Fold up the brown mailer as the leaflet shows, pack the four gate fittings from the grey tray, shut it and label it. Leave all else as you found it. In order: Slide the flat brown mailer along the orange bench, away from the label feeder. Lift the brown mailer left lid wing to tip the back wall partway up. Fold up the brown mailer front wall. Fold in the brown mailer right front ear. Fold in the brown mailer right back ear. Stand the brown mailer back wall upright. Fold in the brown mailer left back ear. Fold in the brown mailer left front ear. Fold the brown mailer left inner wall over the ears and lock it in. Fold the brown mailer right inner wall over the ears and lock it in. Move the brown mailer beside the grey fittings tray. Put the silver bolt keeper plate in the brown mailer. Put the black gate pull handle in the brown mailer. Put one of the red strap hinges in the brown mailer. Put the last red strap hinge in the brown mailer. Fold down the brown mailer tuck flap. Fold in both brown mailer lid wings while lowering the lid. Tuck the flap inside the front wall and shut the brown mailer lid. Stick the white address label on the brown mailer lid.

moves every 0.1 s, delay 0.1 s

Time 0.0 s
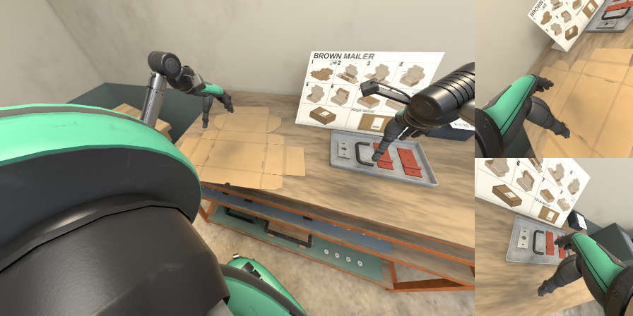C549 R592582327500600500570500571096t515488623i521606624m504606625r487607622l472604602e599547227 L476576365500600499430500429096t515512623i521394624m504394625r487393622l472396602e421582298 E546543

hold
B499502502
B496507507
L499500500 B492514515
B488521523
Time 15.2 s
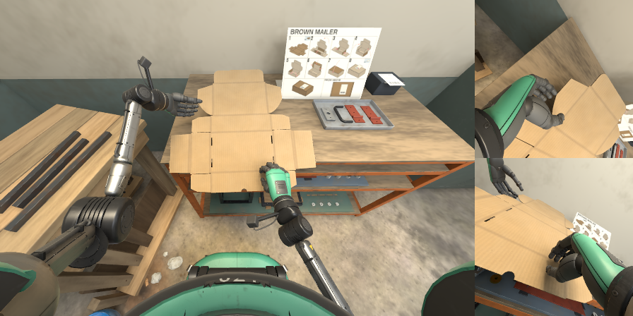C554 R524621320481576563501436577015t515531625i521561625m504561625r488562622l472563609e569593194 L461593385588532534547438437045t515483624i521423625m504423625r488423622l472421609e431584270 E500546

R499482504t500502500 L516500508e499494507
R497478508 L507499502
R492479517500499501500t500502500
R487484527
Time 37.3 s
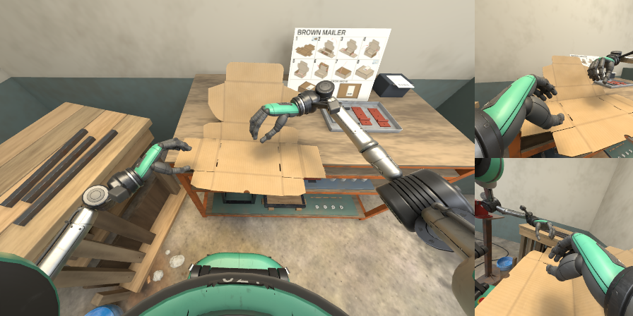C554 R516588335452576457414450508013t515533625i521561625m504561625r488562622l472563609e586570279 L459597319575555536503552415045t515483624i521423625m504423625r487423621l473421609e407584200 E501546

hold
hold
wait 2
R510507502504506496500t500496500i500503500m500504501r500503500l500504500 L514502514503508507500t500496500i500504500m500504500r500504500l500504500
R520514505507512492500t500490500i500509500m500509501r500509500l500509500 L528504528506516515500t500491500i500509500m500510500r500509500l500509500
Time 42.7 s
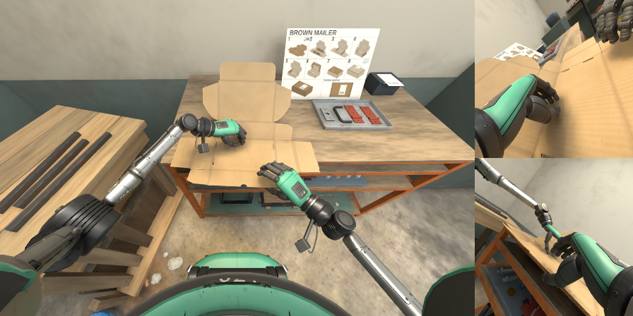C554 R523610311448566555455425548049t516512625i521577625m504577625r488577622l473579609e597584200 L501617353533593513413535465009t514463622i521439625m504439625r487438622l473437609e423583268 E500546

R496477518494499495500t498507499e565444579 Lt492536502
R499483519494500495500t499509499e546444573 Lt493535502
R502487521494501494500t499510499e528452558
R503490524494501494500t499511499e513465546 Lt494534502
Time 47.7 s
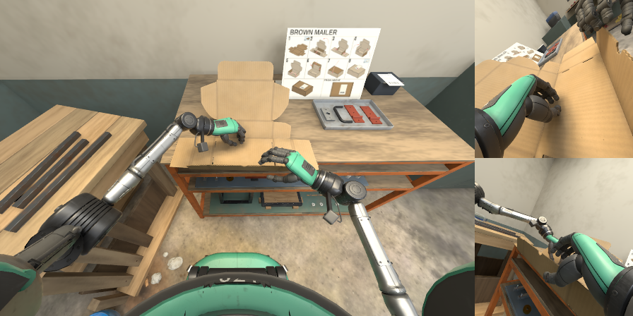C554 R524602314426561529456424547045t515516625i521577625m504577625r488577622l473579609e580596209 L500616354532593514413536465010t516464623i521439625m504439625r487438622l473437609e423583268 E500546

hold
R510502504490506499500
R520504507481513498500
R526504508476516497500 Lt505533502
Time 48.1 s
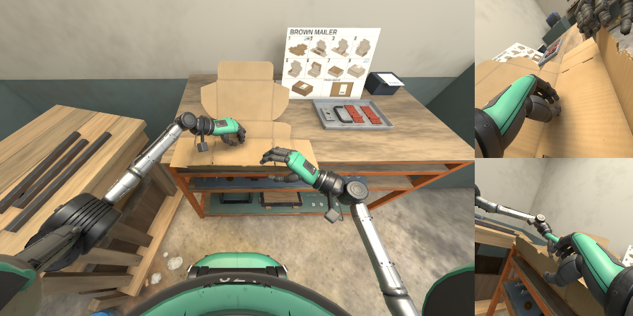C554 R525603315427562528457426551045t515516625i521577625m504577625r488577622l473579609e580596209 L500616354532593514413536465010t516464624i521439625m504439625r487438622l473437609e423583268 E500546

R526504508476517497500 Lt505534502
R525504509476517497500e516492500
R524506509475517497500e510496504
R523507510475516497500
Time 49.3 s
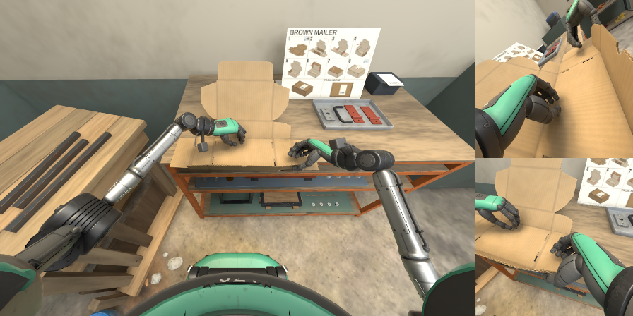C554 R549610330441581500500500600046t515515625i521577625m504577625r488577622l473579609e591594224 L500616354532594514413535465011t515465623i521439625m504439625r487438622l473437609e423583268 E500546

R479493529t500503499
R471493521
R466495513499501499500t501504499
R464500502497501500500
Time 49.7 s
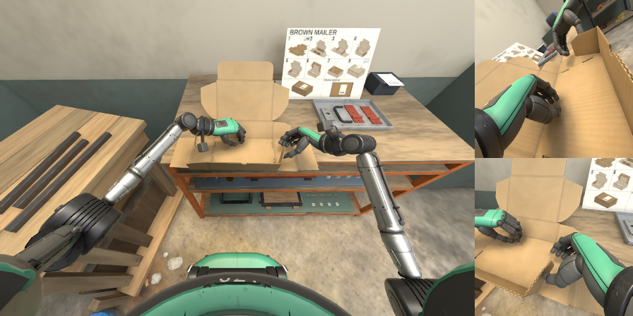C554 R540607340438578500500500600046t513516624i521577625m504577625r488577622l473579609e587595236 L500616354532594514413535465011t515465623i521439625m504439625r487438622l473437609e423583268 E500546

R464504494494500500500
R468509487489500500500t502501500 Lt505533503
R474512484485500500500t502500501
R485510488489500500500t502500501 Lt505532503
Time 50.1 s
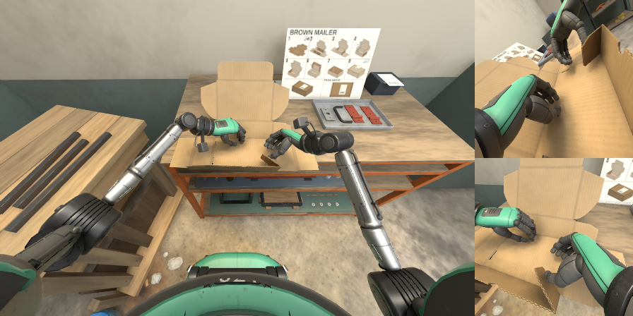C554 R527608336438578492500511599043t515519624i521577625m504577625r488577622l473579609e582596239 L500616354532594514413535465011t515465623i521439625m504439625r487438622l473437609e423583268 E500546

R494504495495500500500t502499501
R499501500 Lt504532503
Rt501498500 Lt504531503
Rt500498500
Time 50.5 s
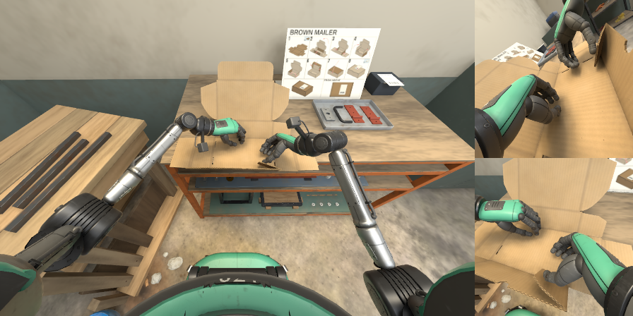C554 R525610334438577486500518598043t516519625i521577625m504577625r488577622l473579609e581597240 L500616354532594514413535465011t515465623i521439625m504439625r487438622l473437609e423583268 E500546

Rt499498500
Rt499498500 Lt504531504
R499501502t499498500 Lt503530504
Rt499498500
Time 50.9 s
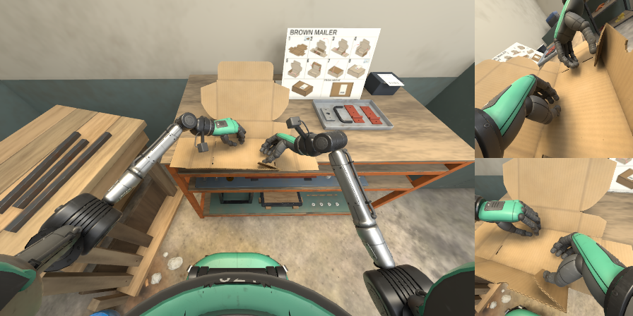C554 R525610334438577486500518598044t516518624i521577625m504577625r488577622l473579609e581597240 L500617354532594514413535465010t515464622i521439625m504439625r487438622l473437609e423583268 E500546

Rt499498500 Lt503529504
Rt499498500
R500501501
Lt503529504
Rt499499500 Lt503528504
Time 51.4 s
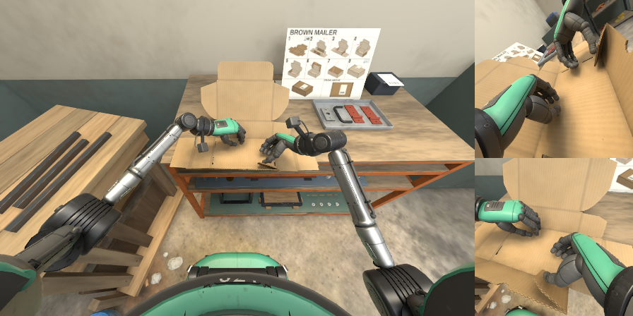C554 R525610334438577486500518598045t516516624i521577625m504577625r488577622l473579609e580597241 L500617354532594514413535465010t515464622i521439625m504439625r487438622l473437609e423583268 E500546

hold
R510496505505500500500e501501495
R528486512515501500500
R547484514516501498500 Lt503528504
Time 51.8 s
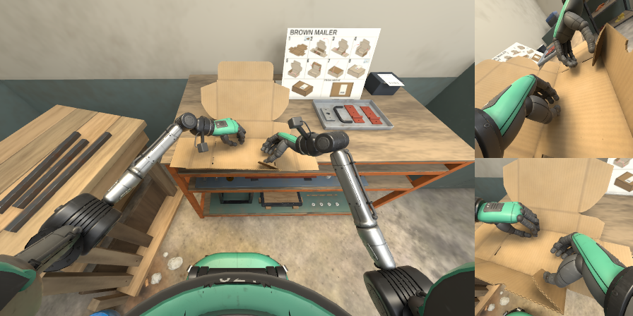C554 R527609335438578490501514599045t515516624i521577625m504577625r488577622l473579609e581597240 L500617354532594514413535465010t515464622i521439625m504439625r487438622l473437609e423583268 E500546

R560493508508501495500t499500500
R564502506497501491500t500501500 Lt503527504
R563507510491502486500
R550507521489503486500
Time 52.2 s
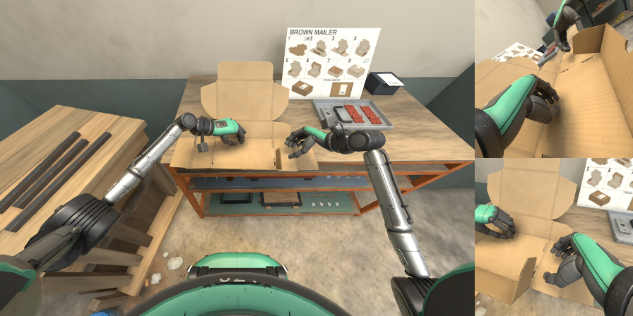C554 R551606339445583497503505600045t514516624i521577625m504577625r488577622l473579609e590594237 L500617354532594514413535465009t515463622i521439625m504439625r487438622l473437609e423583268 E500546

R528507533490503491500
R510507541492502496500
R502507545494502498500
R499507545495502498500 Lt503526504
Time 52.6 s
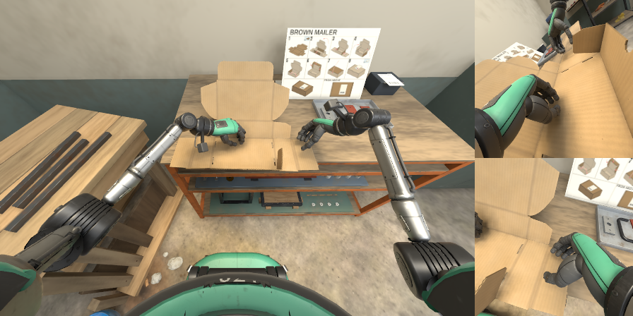C554 R562609351454588488507517598045t515517624i521577625m504577625r488577622l473579609e594588251 L500617354532594514413535465009t515463622i521439625m504439625r487438622l473437609e423583268 E500546

R497507544495502499500
R488506535496502499500
R472505519
R467499499 Lt502526505
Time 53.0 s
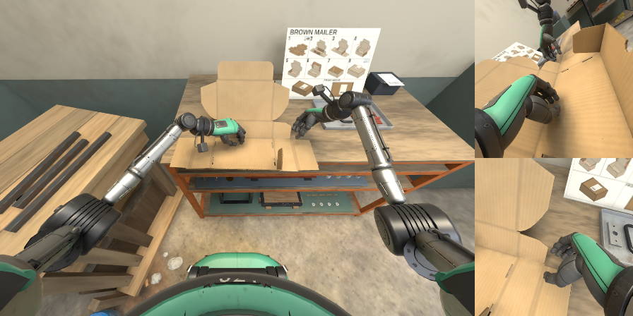C554 R559611366455588483509524597045t515517624i521577625m504577625r488577622l473579609e588582268 L500617354532594514413535465009t515463622i521439625m504439625r487438622l473437609e423583268 E500546

R476489483
R486482475 Lt502526505
R485480475
R476483480
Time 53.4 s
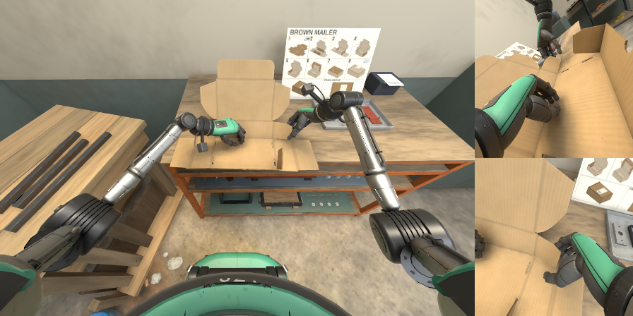C554 R550607359456588484510523597046t515517624i521578625m504577625r488577622l473579609e586584265 L500616354532594514413535465009t515463623i521439625m504439625r487438622l473437609e423583268 E500546

R468487487i500498500 Lt502527503
R463494495501499500500
R462500504503500500500 Lt502528503
R464508511507500500500 Lt502528504
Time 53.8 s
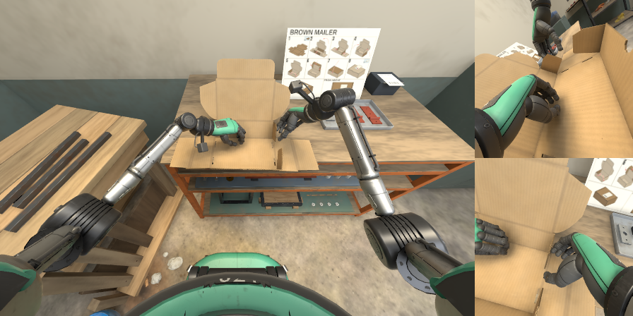C554 R537602354456588485510522597045t515517624i521577626m504577625r488577622l473579609e584587263 L500617354532594514413535465009t515463622i521439625m504439625r487438622l473437609e423583268 E500546

R469516515513500500500i501499500
R478518513513499500500
R489511508
R498504504502500500500
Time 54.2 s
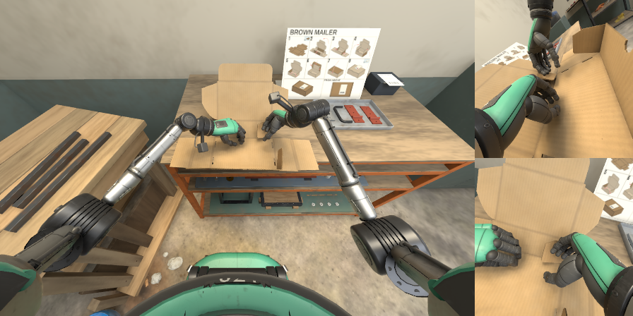C554 R526607359456590498509507599044t515517624i521575625m504577625r488577622l473579609e578590262 L500617354532594514413535465009t515463622i521439625m504439625r487438622l473437609e423583268 E500546

Ri500501500
hold
hold
Ri500502500
R500502502 Lt503527504
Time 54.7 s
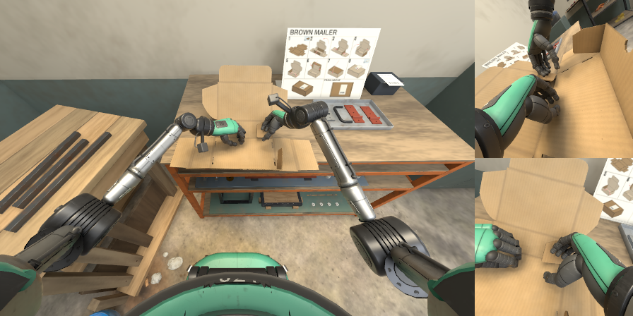C554 R526607359456590498510507599044t515517624i521575625m504577625r488577622l473579609e578590262 L500617354532594514413535465009t515463622i521439625m504439625r487438622l473437609e423583268 E500546

R501502503
hold
Ri499501500
hold
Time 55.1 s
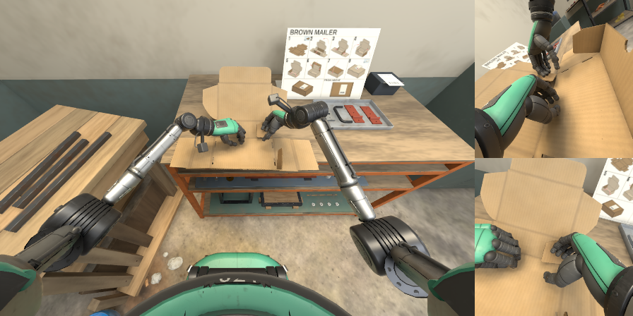C554 R526607360456590498510507599045t515517624i521576625m504577625r488577622l473579609e578590262 L500617354532594514413535465009t515463622i521439625m504439625r487438622l473437609e423583268 E500546

hold
R519491492491500500500i500501500 Lt503526504
R538482484483500500500
R549481487487496499500i500501500
R544489495496491497500i501500500
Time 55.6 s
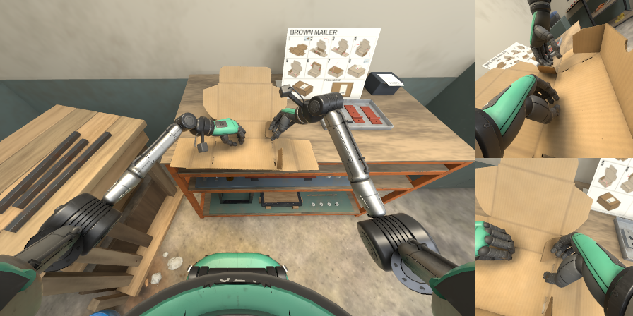C554 R536603355456589486510520598045t515517624i521577625m504577625r488577622l473579609e581588263 L500617354532594514413535465009t515463622i521439625m504439625r487438622l473437609e423583268 E500546

R530489499503483493500i500499500
R516484499507477491500
R506481499509473490500 Lt503525505
R504483499509473490500
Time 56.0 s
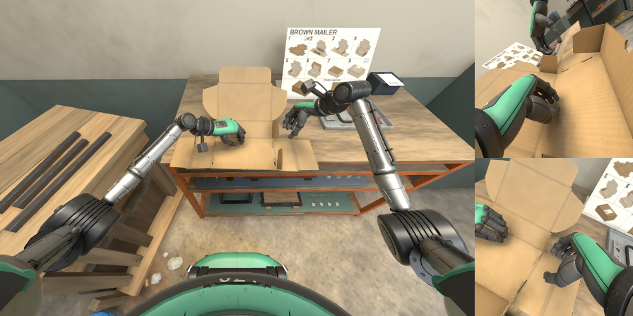C554 R547597354469593482487514598045t515517624i521577625m504577625r488577622l473579609e589583264 L500617354532594514413535465009t515463622i521439625m504439625r487438622l473437609e423583268 E500546

R502487500509473490500
R499490500508473490500
R496494502508473490500 Lt503527504
R493498503509473490500
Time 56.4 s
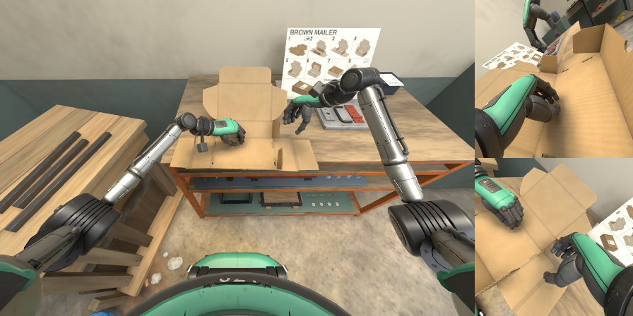C554 R548592353488598487452506588045t515517624i521576625m504577625r488577622l473579609e593578268 L500617354532594514413535465008t515462623i521439625m504439625r487438622l473437609e423583268 E500546

R491501504509473490500 Lt503528504
R490503503509473490500
R490503504509473490500 Lt503529503
R489504504509473490500
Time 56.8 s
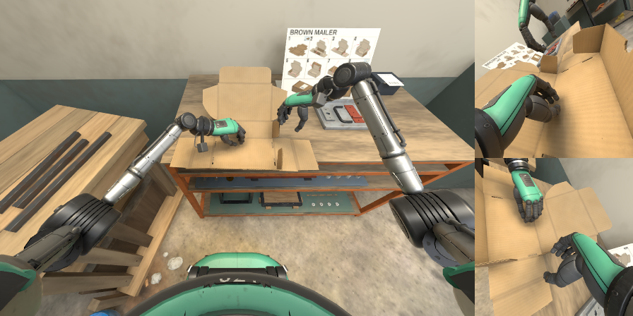C554 R545592354505600498424505565045t515517624i521576625m504577625r488577622l473579609e594575271 L500616354532594514413535465008t515462623i521439625m504439625r487438622l473437609e423583268 E500546

R489504504509473490500 Lt502530503
R490504503509473490500
R490504503509473490500
R491504503509474491500 Lt503529504
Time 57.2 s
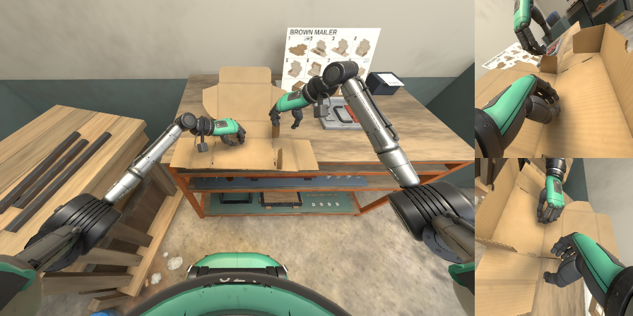C554 R542593356517597516406511534045t515517624i521576625m504577625r488577622l473579609e593573274 L500617354532594514413535465009t515463622i521439625m504439625r487438622l473437609e423583268 E500546

R494503502506483494500
Lt503528504
hold
R500501502499500500500
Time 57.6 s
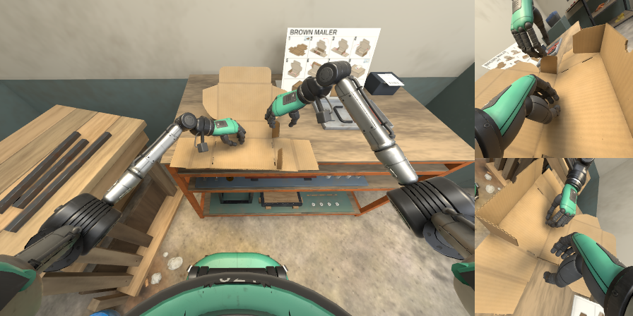C554 R540594356519594527402516515045t515517624i521576625m504577625r488577622l473579609e592572275 L500617354532594514413535465009t515464622i521439625m504439625r487438622l473437609e423583268 E500546

Lt503527504
hold
R499505504497500501500t500505500i500495500m500495500r500494500l500496500
R499513509492499503500
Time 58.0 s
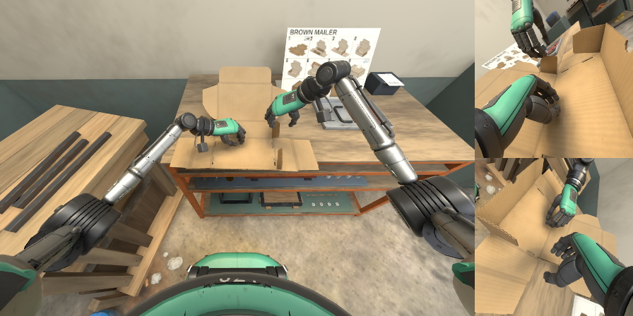C554 R540594356519595526402516515045t515517624i521576625m504577625r488577622l473579609e592571276 L500617354532594514413535465009t515463622i521439625m504439625r487438622l473437609e423583268 E500546

R498520511490499503500t500505500i500495500m500495500l500496500
R498523507494499502500t500504500i500495500m500495500r500496500l500496500 Lt503526504
R497524502t500504500m500496500l500496500
R498524500t500504499m500499499l500496500
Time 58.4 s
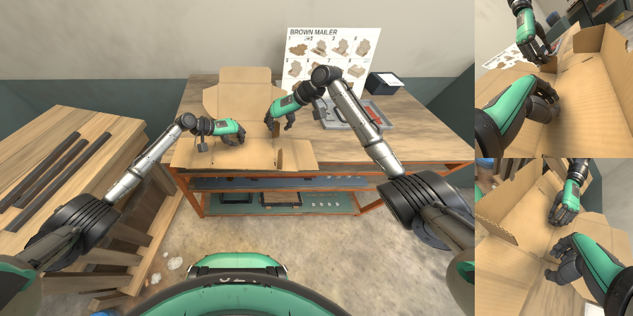C554 R539601359516597517402514512032t515523624i521569625m504570625r488570622l473574609e588571278 L500617353532594514413535465009t515463622i521439625m504439625r487438622l473437609e423583268 E500546

R498519501t501515496i500493498m500496498 Lt503526505
R499511502t500502500i500499500m500499500 Lt503525505
Rt501508498i500495499m500497500
Rt500493502i500503501m500501501
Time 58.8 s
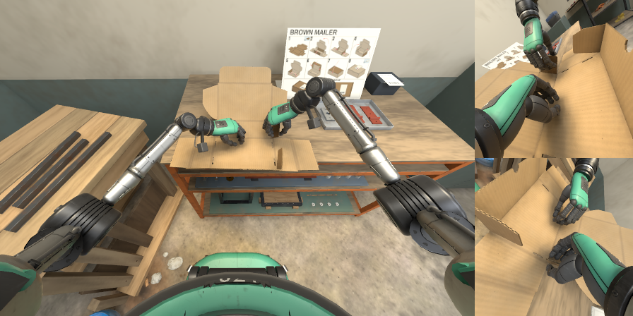C554 R538607359516597517402514512020t515531623i521565625m504567625r488569622l473571609e588573277 L500617354532594514413535465008t515462623i521439625m504439625r487438622l473437609e423583268 E500546

Rt500495501 Lt503526504
Lt503527504
hold
R500501501499500500500 Lt503528504
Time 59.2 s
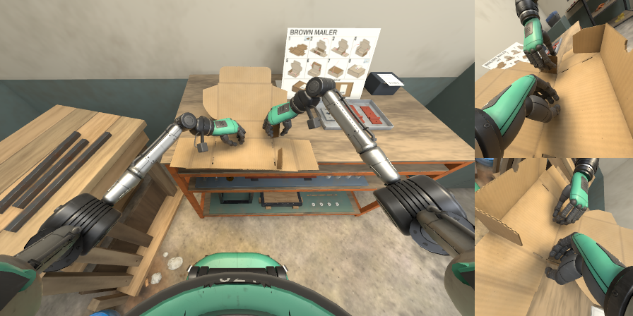C554 R538607359516597517402514512026t515526624i521567625m504568625r488569622l473571609e587573277 L500617354532594514413535465008t515462623i521439625m504439625r487438622l473437609e423583268 E500546

R500500501
Lt503529504
hold
Lt503530503
hold
Rt500502500i500498500m500498500r500497500l500497500 Lt503530503
Rt500504500i500496500m500495500r500494500l500495500 Lt503530504
